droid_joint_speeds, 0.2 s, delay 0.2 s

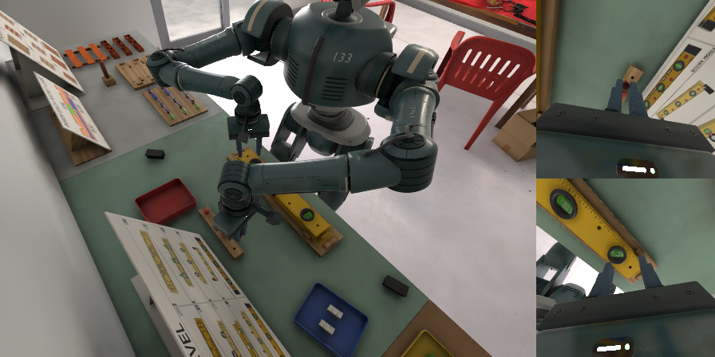R joints 74 34 -80 132 -99 99 51, 296 -86 93, -1 2 -100, 71 -71 -2, 44. L joints 98 17 -110 79 -78 75 -31, 518 62 78, 0 -1 -100, 100 0 0, 12. Torso joints 368. Base. Camera 763 296 707, -53 -35 -77, -59 80 5

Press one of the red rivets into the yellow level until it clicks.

[0.01, 0.56, 0.14, -0.20, 0.08, -0.04, -0.78, 0.79, 0.18, 0.44, -0.06, 1.16, -0.20, -0.10, 0.73, 0.94, 0.000, 0.000, 0.000, 0.00]
